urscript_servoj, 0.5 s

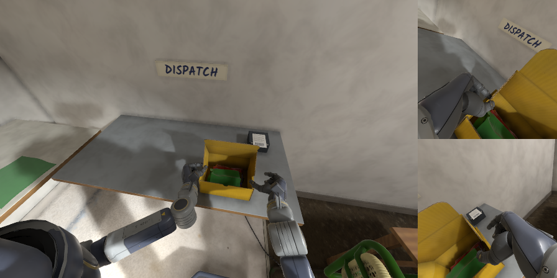R joints -14 -14 -6 125 -29 -49 99, 466 -120 192, 69 53 -49, 62 -79 1, 38, tips 15 10 124, 15 84 125, 7 43 74, -10 41 66, -22 40 59. L joints 70 31 -119 110 -42 -64 153, 511 112 156, 78 -49 -38, -53 -85 0, 0, tips 17 -36 125, 17 -54 126, 7 -45 63, -10 -43 56, -22 -42 51. Torso joints 619. Base. Head 10 42. Camera 113 16 687, 73 13 -67, 17 -98 0
servoj([-0.2477, -0.2465, -0.1007, 2.1882, -0.5057, -0.8602, 1.7217]) # right
rq_move(154) # right
set_thumb([0.015, 0.010, 0.124]) # right
set_index([0.015, 0.084, 0.125]) # right
set_middle([0.007, 0.043, 0.074]) # right
set_ring([-0.010, 0.041, 0.066]) # right
set_little([-0.022, 0.040, 0.059]) # right
servoj([1.2285, 0.5396, -2.0852, 1.9236, -0.7305, -1.1230, 2.6693]) # left
rq_move(255) # left
set_thumb([0.017, -0.036, 0.125]) # left
set_index([0.017, -0.054, 0.126]) # left
set_middle([0.007, -0.045, 0.063]) # left
set_ring([-0.010, -0.043, 0.056]) # left
set_little([-0.022, -0.042, 0.051]) # left
set_torso([0.619])
set_base([0.000, 0.000, 0.0000])
set_head([0.1747, 0.7346])

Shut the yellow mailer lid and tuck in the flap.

servoj([-0.1749, -0.0209, 0.1081, 2.2943, -0.0223, -1.2407, 1.0968]) # right
rq_move(152) # right
set_thumb([0.015, 0.009, 0.124]) # right
set_middle([0.007, 0.043, 0.075]) # right
set_little([-0.021, 0.040, 0.059]) # right
servoj([1.2257, 0.5422, -2.0816, 1.9205, -0.7162, -1.1145, 2.6630]) # left
set_thumb([0.019, -0.049, 0.121]) # left
set_index([0.019, -0.039, 0.120]) # left
set_middle([0.007, -0.045, 0.062]) # left
set_little([-0.021, -0.041, 0.052]) # left
